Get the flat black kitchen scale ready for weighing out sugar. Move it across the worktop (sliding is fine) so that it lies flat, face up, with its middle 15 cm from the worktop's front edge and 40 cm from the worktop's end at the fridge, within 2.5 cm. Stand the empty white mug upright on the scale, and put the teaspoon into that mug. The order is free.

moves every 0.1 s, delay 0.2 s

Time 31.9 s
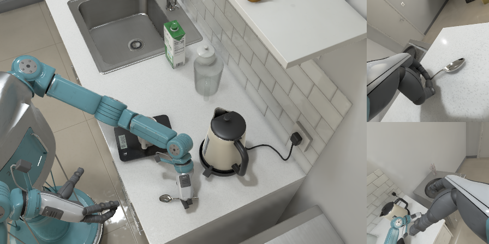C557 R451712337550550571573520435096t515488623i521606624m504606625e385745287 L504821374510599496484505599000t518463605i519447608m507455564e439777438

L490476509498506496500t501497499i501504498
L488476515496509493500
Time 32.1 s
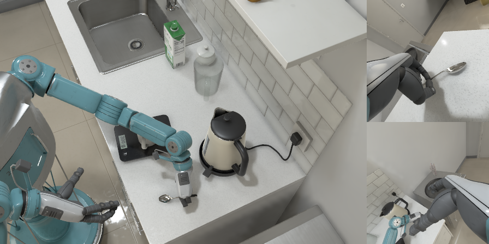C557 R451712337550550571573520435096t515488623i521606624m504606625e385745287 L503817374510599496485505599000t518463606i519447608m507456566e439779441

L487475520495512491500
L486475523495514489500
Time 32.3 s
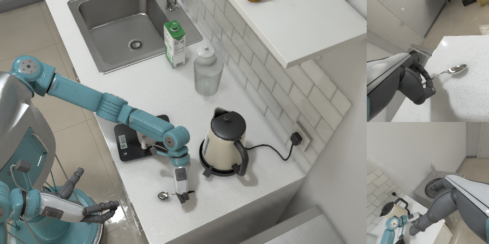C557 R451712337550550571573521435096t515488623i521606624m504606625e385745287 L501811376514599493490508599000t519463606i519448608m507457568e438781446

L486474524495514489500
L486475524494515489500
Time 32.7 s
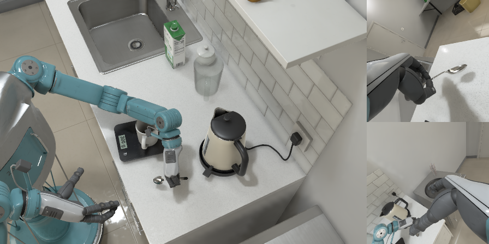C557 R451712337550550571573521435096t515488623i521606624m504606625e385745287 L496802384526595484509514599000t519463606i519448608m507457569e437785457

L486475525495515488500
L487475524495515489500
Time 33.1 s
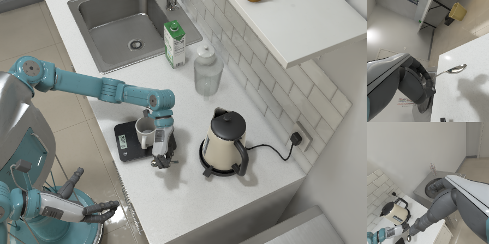C557 R451712337550550571573521435096t515488623i521606624m504606625e385745287 L490791394538587469533519593000t519463606i519448608m507457569e434787468

L487475525495514489500
L488478524495514488500
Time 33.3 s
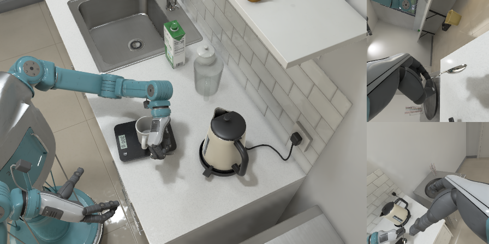C557 R451712337550550571573521435096t515488623i521606624m504606625e385745287 L487784400542581459547519586000t519463606i520448608m507457569e433786475

L488482524494515488500
L488486525494515489500
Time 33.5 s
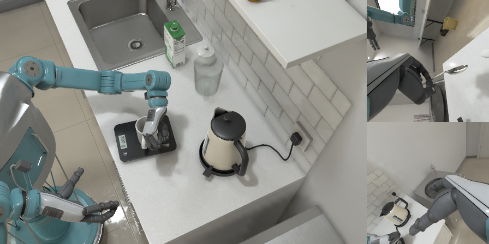C557 R451712337550550571573521435096t515488623i521606624m504606625e385745287 L484778406544576452558518580000t519463606i520448608m507457570e432786479

L487492525495515489500
L487497524495514488500
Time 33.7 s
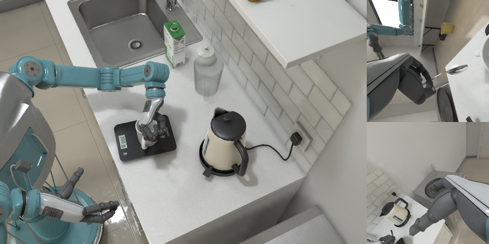C557 R451712337550550571573521435096t515488623i521606624m504606625e385745287 L482775409545571445565516574000t519463606i520448608m507457570e431786480

L488500524495514488500
L489501523495514489500t499498499i500505496
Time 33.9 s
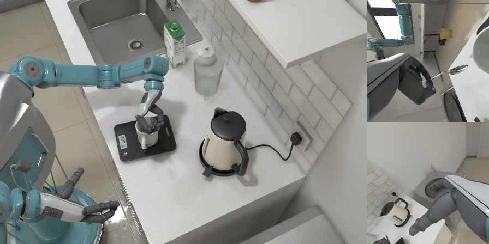C557 R451712337550550571573521435096t515488623i521606624m504606625e385745287 L478773416544563436576512564000t519463606i520448608m507457570e428787485

L490501520496513491500
L492501516497510493500
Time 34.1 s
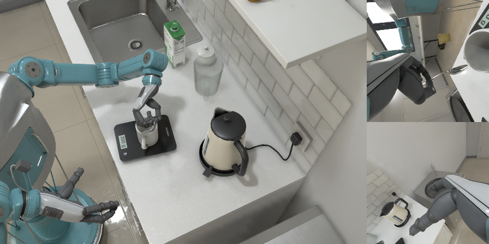C557 R451712337550550571573521435096t515488623i521606624m504606625e385745287 L476773419543558431581508557000t519463606i520448608m507457570e427787486

L495501511498507495500e496498509
L497501506499504497500e497497508
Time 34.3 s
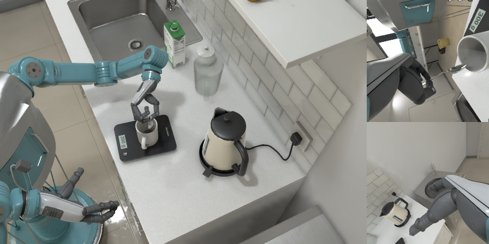C557 R451712337550550571573521435096t515488623i521606624m504606625e385745287 L474772424540552425587504549000t518463606i519448608m507457570e426788488

L499500502
hold
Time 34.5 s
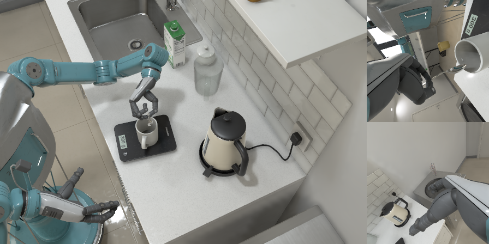C557 R451712337550550571573520435096t515488623i521606624m504606625e385745287 L472773426538549421590500543000t518463606i519448608m507457570e424787491

hold
hold
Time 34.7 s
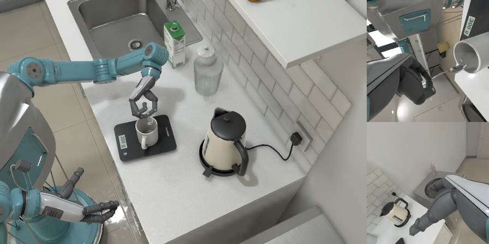C557 R451712337550550571573520435096t515488623i521606624m504606625e385745287 L472773427537549421590500543000t518463606i519448608m507457570e424787491

L497500499
L494500498
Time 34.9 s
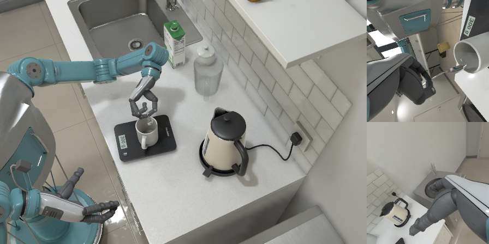C557 R451712337550550571573520435096t515488623i521606624m504606625e385745287 L472773426537549421590500543000t518463606i519448608m507457570e424787491

L492504498
L492509499
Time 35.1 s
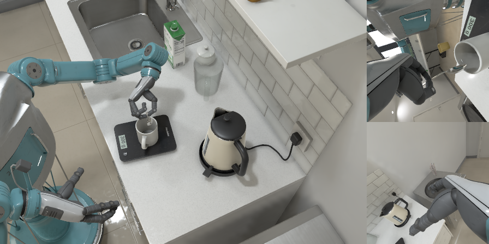C557 R451712337550550571573520435096t515488623i521606624m504606625e385745287 L471773426537549421590500543000t518463606i519448608m507457570e424787491

L493516500499499500500
L495523501
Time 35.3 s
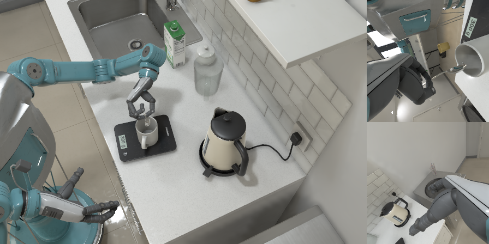C557 R451712337550550571573521435096t515488623i521606624m504606625e385745287 L469774426538549421590500543000t518463606i519448608m507457570e422789492

L498527502
L500528503
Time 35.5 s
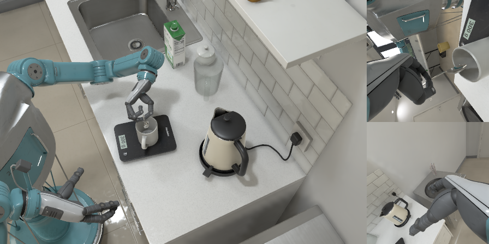C557 R451712337550550571573521435096t515488623i521606624m504606625e385745287 L468779426538548421590500544000t518463606i519448608m507457570e419792492

L501527503
L501524503
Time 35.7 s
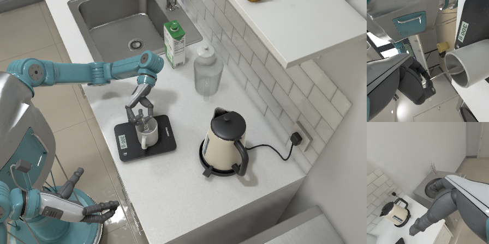C557 R451712337550550571573521435096t515488623i521606624m504606625e385745287 L468785427538548421590500544000t518463606i519448608m507457570e417794493

L500518502
L500512501
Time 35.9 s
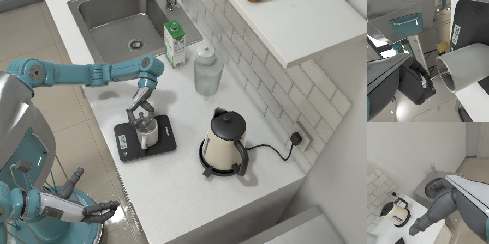C557 R451712337550550571573521435096t515488623i521606624m504606625e385745287 L468790427538548421590500544000t518463606i519448608m507457570e415796493

L500507501
L500504501t500498500i501504497
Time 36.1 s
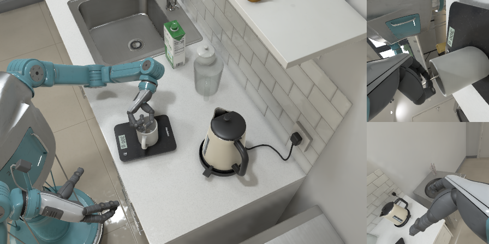C557 R451712337550550571573521435096t515488623i521606624m504606625e385745287 L468793427538548421590500544000t518463606i519448608m507457570e414797493

L500502500t500499500i500501499
Lt500501500i500499500
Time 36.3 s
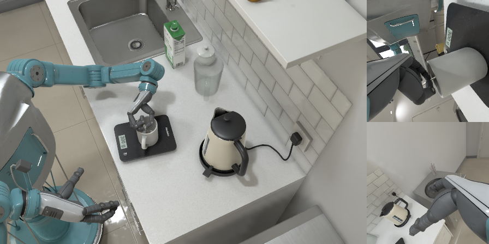C557 R451712337550550571573520435096t515488623i521606624m504606625e385745287 L468794428538548421590500544000t518463606i519448608m507457570e413797493

Lt500501500
Lt500502500i500498500
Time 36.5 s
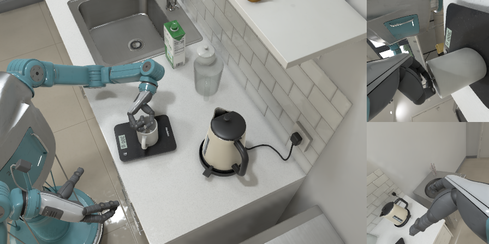C557 R451712337550550571573520435096t515488623i521606624m504606625e385745287 L468794428538548421590500544000t518463606i519448608m507457570e413798493

Lt500503500i500497500
Lt500506501i499492500m500500501
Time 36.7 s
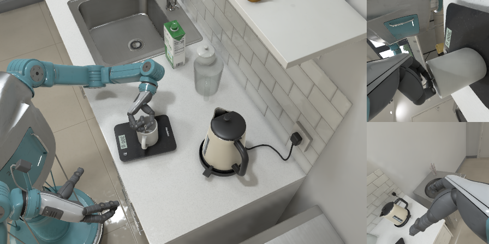C557 R451712337550550571573520435096t515488623i521606624m504606625e385745287 L468794427538548421590500544000t518464606i519447608m507457570e413798493

Lt499508501i498489500m500500502
Lt500505501i499492500m500500503
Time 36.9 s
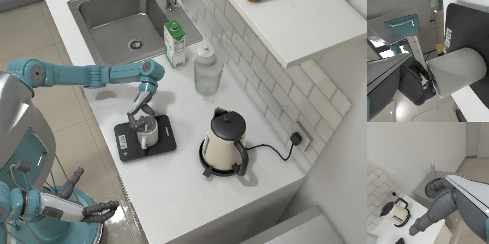C557 R451712337550550571573520435096t515488623i521606624m504606625e385745287 L468794427538548421590500544000t518466606i519445608m507457570e413797493

Lt500501500
Lm499500503
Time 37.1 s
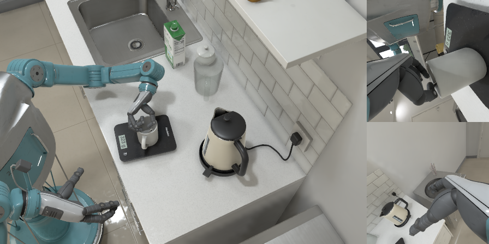C557 R451712337550550571573520435096t515488623i521606624m504606625e385745287 L468794427538548421590500544009t518471607i518438608m507457571e413797493

hold
hold
L499496504t499505501i499495500
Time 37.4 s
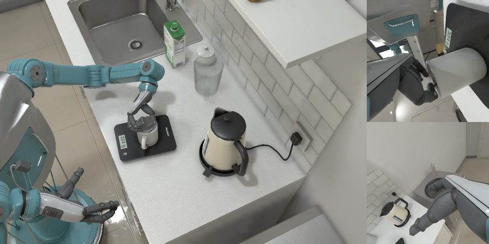C557 R451712337550550571573520435096t515488623i521606624m504606625e385745287 L468794428538548421590500544010t518471607i518436608m506457574e413797493

L497491508t498510501i498489499
L493484514t498514503i498485503
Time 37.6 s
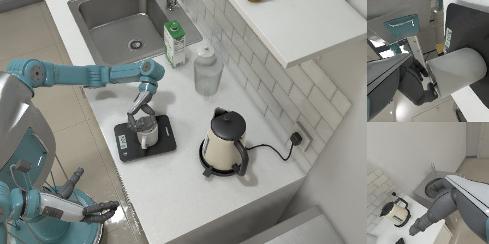C557 R451712337550550571573521435096t515488623i521606624m504606625e385745287 L468794428538548421590500544011t518472607i518435608m506457574e413797493

L490477519t497513507i498486508
L488470524500501500500t498511507e497485519
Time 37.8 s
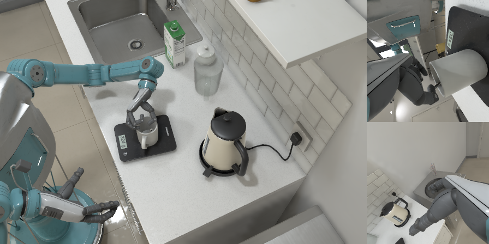C557 R451712337550550571573521435096t515488623i521606624m504606625e385745287 L467791431538548421590500544024t516480608i516425609m506457574e412796495

L488468527t498506505i499495505e495476528
L488469526t499503502e494477526
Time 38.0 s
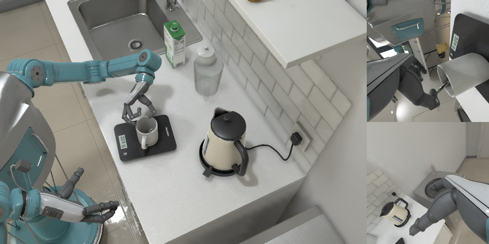C557 R451712337550550571573520435096t515488623i521606624m504606625e385745287 L465786434538548421590500544033t515486612i515418614m506457574e412795497

L489473522i500499500e496483517
L493481515t501500500
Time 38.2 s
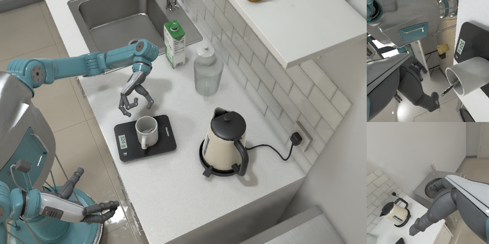C557 R451712337550550571573520435096t515488623i521606624m504606625e384745287 L462778442538548421590500543039t514490615i515415617m506457574e410788505

L496488510
L498494505
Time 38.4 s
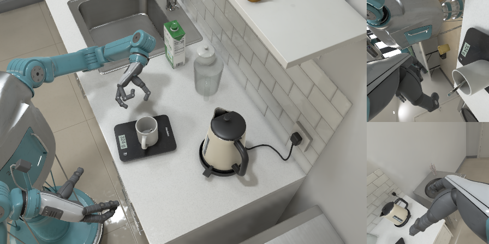C557 R451712337550550571573520435096t515488623i521606624m504606625e384745287 L460774445538548421590500543039t514490616i515415616m506457574e410786506

hold
hold
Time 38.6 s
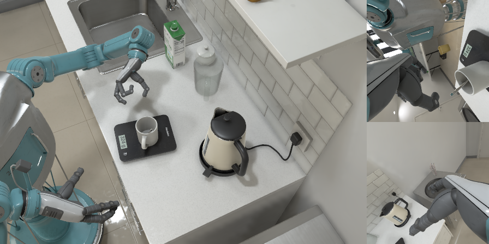C557 R451712337550550571573521435096t515488623i521606624m504606625e384745287 L459772446538548421590500543039t515490615i515415616m506457574e410785507

hold
hold
L500500500501500500500
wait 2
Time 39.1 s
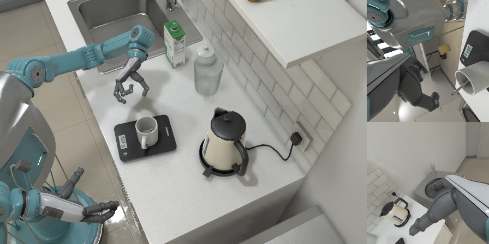C557 R451712337550550571573520435096t515488623i521606624m504606625e384745287 L459772447538548421590500543039t515490615i515415616m506457574e410785508

hold
hold
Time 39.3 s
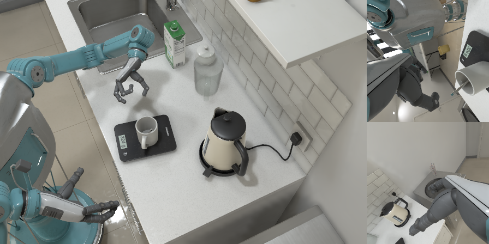C557 R451712337550550571573520435096t515488623i521606624m504606625e384745287 L459772447538549421590500543039t515490615i515415616m506457574e410785508

hold
hold
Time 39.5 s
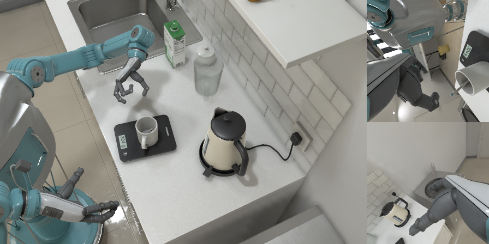C557 R451712337550550571573520435096t515488623i521606624m504606625e384745287 L459772447538549421590500543039t515490615i515415616m506457574e410785508

hold
hold
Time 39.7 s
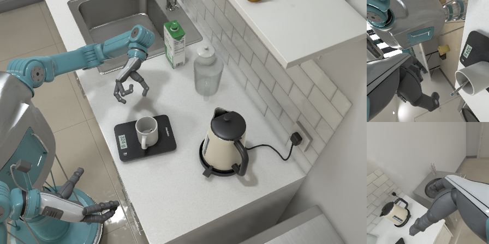C557 R451712337550550571573520435096t515488623i521606624m504606625e384745287 L459772447538549421590500543039t515490615i515415616m506457574e410785508

hold
hold
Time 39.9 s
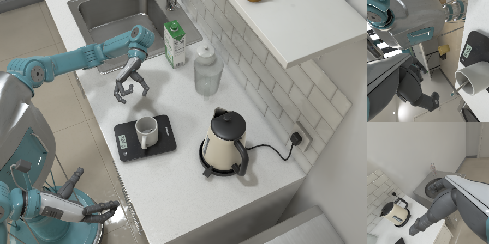C557 R451712337550550571573520435096t515488623i521606624m504606625e384745287 L459772447538549421590500543039t515490615i515415616m506457574e410785508

hold
hold
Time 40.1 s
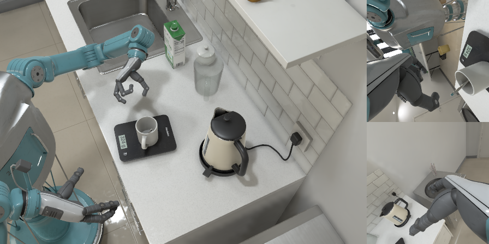C557 R451712337550550571573520435096t515488623i521606624m504606625e384745287 L459772447538549421590500543039t515490615i515415616m506457574e410785508

done
